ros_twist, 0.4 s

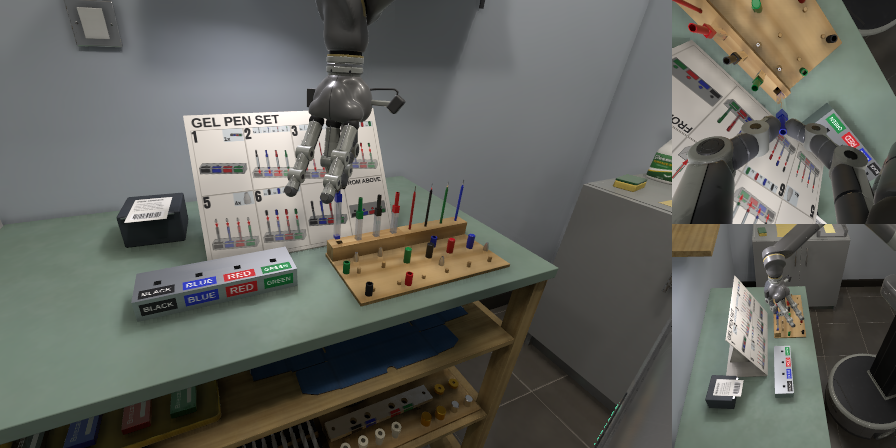R 629 -177 176, -3 5 -100, -49 87 6, 2, tips 0 -15 176, 30 124 158, 0 10 177, -30 124 158. Camera 169 194 389, 69 -56 -46, -62 -79 3

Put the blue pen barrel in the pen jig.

twist: {linear: {x: 0.050, y: 0.172, z: 0.039}, angular: {x: 0.00, y: 0.00, z: 0.00}}
gripper: {position: 0.000}
thumb: {thumb_x: 0.000, thumb_y: 0.000, thumb_z: 0.000}
index: {index_x: 0.000, index_y: 0.000, index_z: 0.000}
middle: {middle_x: 0.000, middle_y: 0.000, middle_z: 0.000}
ring: {ring_x: 0.000, ring_y: 0.000, ring_z: 0.000}
